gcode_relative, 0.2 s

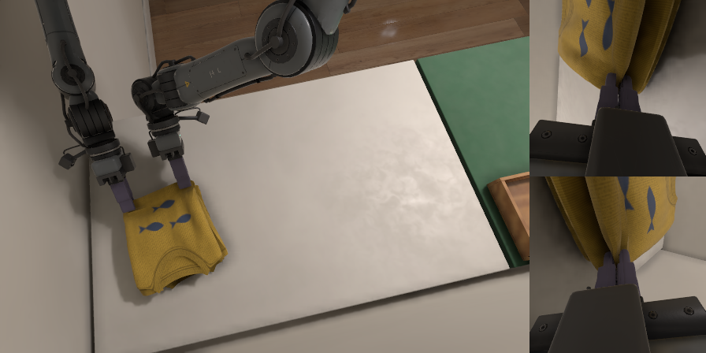R 460 -154 64, 66 40 -64, 49 41 77, 6. L 372 -48 63, 66 40 -64, -49 -41 -77, 7. Base. Camera 541 222 764, -31 -12 -94, -27 96 -3

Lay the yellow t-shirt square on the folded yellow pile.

T1 G91 G1 X-2.1 Y-2.2 Z-2.3 A0.5 B-0.4 C0.0 S4.3
T2 G91 G1 X-2.3 Y-2.0 Z-1.7 A0.0 B-0.8 C-0.3 S6.8
